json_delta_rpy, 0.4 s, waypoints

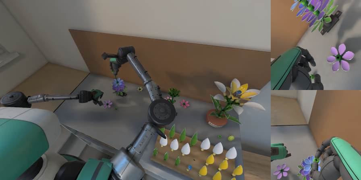R 623 -57 259, -19 25 -95, 79 62 0, 3, tips 18 34 106, 19 58 108, 7 45 63, -10 42 56, -22 42 51. L 552 93 35, 4 26 -97, -98 21 1, 12, tips 17 -28 107, 18 -66 108, 6 -43 74, -10 -41 65, -22 -40 59. Base. Camera 101 -352 761, 61 20 -76, 19 -98 -10

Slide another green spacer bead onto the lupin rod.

{"right": {"position": {"x": 37.7, "y": 15.6, "z": 8.0}, "rotation": {"roll": -0.2, "pitch": -0.4, "yaw": -0.4}, "grip": 0.00, "thumb": {"thumb_x": 0.6, "thumb_y": 6.4, "thumb_z": -3.6}, "index": {"index_x": 0.4, "index_y": -6.8, "index_z": -3.8}, "middle": {"middle_x": 0.0, "middle_y": -0.8, "middle_z": 0.5}, "ring": {"ring_x": 0.5, "ring_y": -1.3, "ring_z": 1.0}, "little": {"little_x": 0.4, "little_y": 0.0, "little_z": -0.1}}, "left": {"position": {"x": -14.7, "y": -28.4, "z": 0.0}, "rotation": {"roll": -15.3, "pitch": 3.4, "yaw": -6.3}, "grip": 0.13, "thumb": {"thumb_x": 0.9, "thumb_y": 0.1, "thumb_z": 0.0}, "index": {"index_x": 0.0, "index_y": 0.0, "index_z": -0.1}, "middle": {"middle_x": -0.2, "middle_y": -0.2, "middle_z": -0.5}, "ring": {"ring_x": 0.0, "ring_y": 0.0, "ring_z": 0.4}, "little": {"little_x": 1.2, "little_y": 1.0, "little_z": 1.1}}, "base": {"forward": -0.1, "left": -0.1, "turn_left": 0.0}}
